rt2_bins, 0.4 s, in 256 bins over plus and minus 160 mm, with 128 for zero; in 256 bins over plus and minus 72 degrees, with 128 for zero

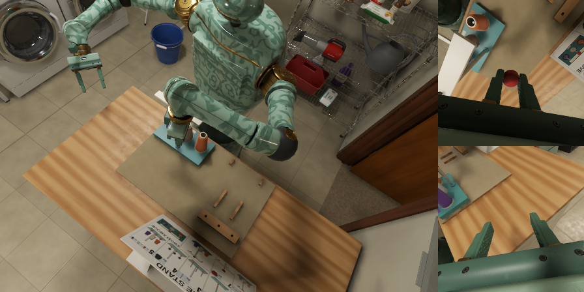R 537 -276 145, 28 77 -58, 94 -34 1, 63. L 474 172 291, 0 0 -100, 84 54 0, 25. Base. Camera 736 466 994, -42 -24 -88, -71 69 15

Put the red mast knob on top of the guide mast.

0 128 128 128 128 128 128 110 97 74 167 128 128 135 207 128 128 128
